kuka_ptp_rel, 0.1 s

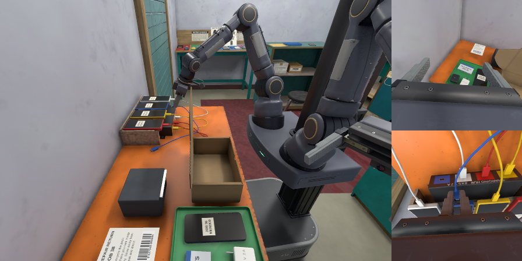R joints -5 23 -2 102 -38 38 34, 535 -236 90, 39 -5 -92, 14 99 0, 11. L joints 78 -29 2 127 81 54 66, 303 474 277, 91 25 -33, 25 -97 -6, 110. Torso joints 433. Base. Camera 549 621 487, -11 -83 -55, -99 14 -1

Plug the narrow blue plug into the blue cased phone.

R: PTP_REL {A1 0.08, A2 0.49, A3 0.08, A4 -0.75, A5 0.18, A6 0.21, A7 -0.25}
R: GRIP(0.0)
